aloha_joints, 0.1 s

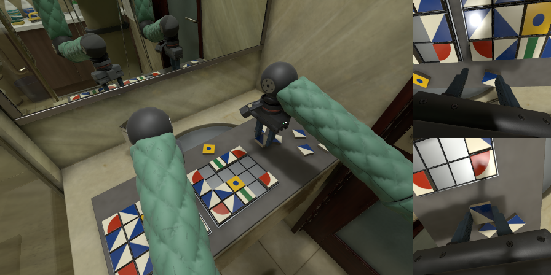R joints 0 -3 -8 109 -4 -108 97, 591 -152 67, 0 -1 -100, 100 -1 0, 39. L joints 2 6 -11 106 7 -95 -4, 650 174 62, 19 -6 -98, 29 96 0, 54. Torso joints 945. Camera 316 236 510, 61 -37 -70, -54 -84 -3
[0.038, 0.101, -0.193, 1.854, 0.123, -1.663, -0.070, 0.49, -0.007, -0.054, -0.134, 1.895, -0.068, -1.888, 1.692, 0.36, 0.945]

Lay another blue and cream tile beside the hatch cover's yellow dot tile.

[0.066, 0.125, -0.175, 1.811, 0.173, -1.611, -0.126, 0.49, -0.049, -0.097, -0.198, 1.919, -0.108, -1.887, 1.732, 0.32, 0.946]
